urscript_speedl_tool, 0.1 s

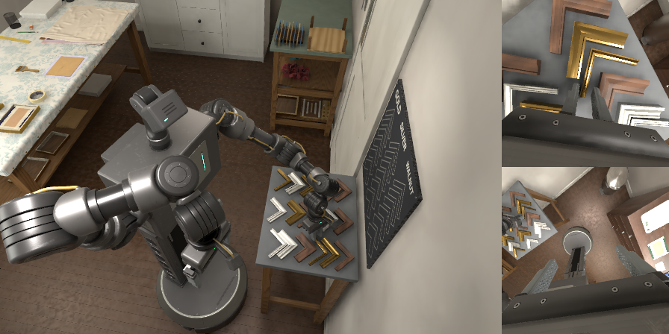R -98 722 291, 0 100 0, -49 0 -87, 110. L 272 1295 631, 14 97 -22, -85 0 -53, 24. Base. Camera 2198, -1 79 62, 100 1 0

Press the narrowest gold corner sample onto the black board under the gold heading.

speedl(in_tool([0.000, 0.000, 0.000, 0.00, 0.00, 0.00]), a=5) # right
rq_move(0) # right
speedl(in_tool([-0.001, 0.003, 0.005, 0.00, 0.00, 0.00]), a=5) # left
rq_move(200) # left
set_base([0.000, 0.000, 0.00])
